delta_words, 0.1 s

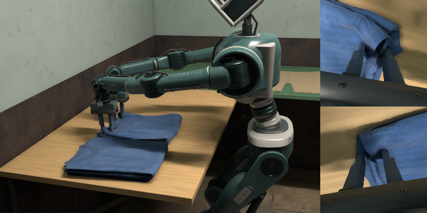R -218 657 1788, 5 100 -1, 97 -5 -24, 30. L -252 657 1627, 6 100 -2, -97 6 24, 30. Base. Camera 1489, -1 33 94, 100 3 0

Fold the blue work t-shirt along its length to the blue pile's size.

R left 3 away 2 tipleft 1 open 6 L left 5 away 1 tipleft 1 open 6
